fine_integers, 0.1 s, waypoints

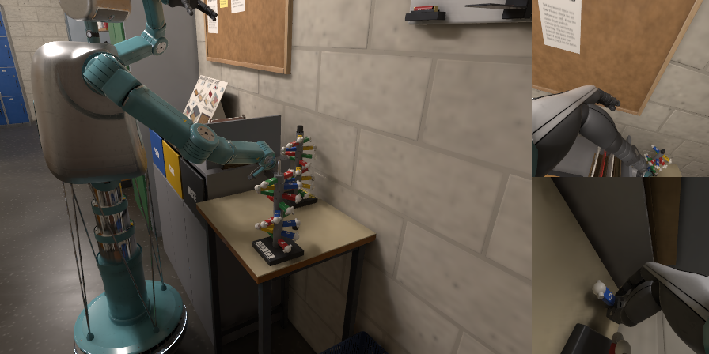R 616 -208 36, 53 -12 -84, 21 98 0, 13, tips 15 27 124, 16 65 126, 6 44 71. L 433 52 666, 31 -78 -55, -92 -39 4, 96, tips 15 12 123, 21 -106 124, 4 -106 125. Base. Camera -50 -1303 595, 45 81 -38, 87 -49 0
61578,-20824,3623,2703,25505,-811,1273,1532,2655,12446,1572,6463,12582,609,4391,7136,43291,5157,66622,19858,-12840,10427,9600,1516,1195,12311,2122,-10564,12425,406,-10617,12530,0,0,0

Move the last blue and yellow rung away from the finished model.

60514,-21070,5567,1877,25582,-551,0,1550,3504,12270,1645,5682,12390,606,4392,6930,43195,5063,66717,19794,-12970,10388,9600,1514,1192,12311,2123,-10561,12426,406,-10614,12531,-8,33,-2
